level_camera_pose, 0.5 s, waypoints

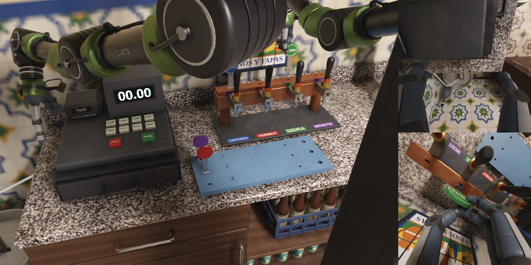R 308 484 1157, 4 99 -15, -60 -9 -80, 0, tips 0 0 142, 12 10 146, -12 -5 141. L -479 538 786, 0 100 0, 9 0 -100, 126, tips 0 75 145, 12 -74 147, -12 -74 147. Base. Camera 1687, -2 60 80, 100 4 0
R577621539504599485440491420000t500500500i500500500m500500500 L380634446500600500509500400126t500500500i500500500m500500500 B500500500

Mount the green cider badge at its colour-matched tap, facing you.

R577622539504599486441491420000t500529478i500460471m500482487
